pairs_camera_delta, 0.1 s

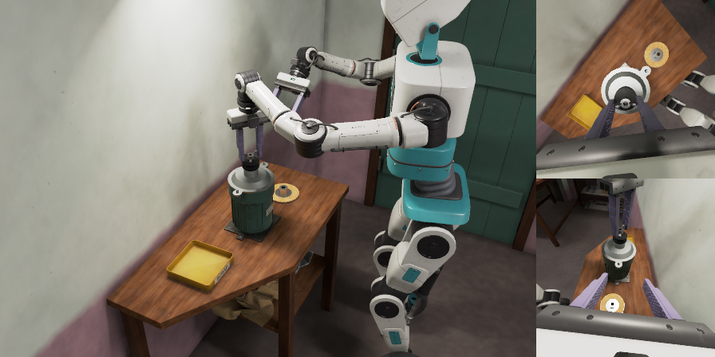R 33 -205 1920, -42 90 -11, -82 -32 47, 82. L -57 -78 1764, 1 82 58, 92 -24 31, 49. Base. Camera 1252, -1 -82 -58

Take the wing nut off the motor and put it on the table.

L: position x=+0 y=-2 z=-1 grip=-5 | base forward=+0 left=+0 turn_left=+0.0
